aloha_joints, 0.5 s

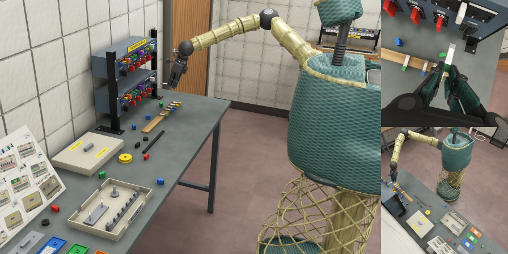R joints 121 41 47 91 -80 -54 43, 898 -299 1034, 33 0 -94, 1 -100 0, 12. Torso joints 670. Base. Camera 84 1638 1851, 30 -83 -46, -93 -35 4
[2.109, 0.712, 0.812, 1.580, -1.389, -0.949, 0.742, 0.11, 0.670, 0.000, 0.000, 0.000]

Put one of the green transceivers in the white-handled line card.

[2.051, 0.666, 0.856, 1.387, -1.308, -0.985, 0.589, 0.00, 0.671, 0.000, 0.000, -0.001]
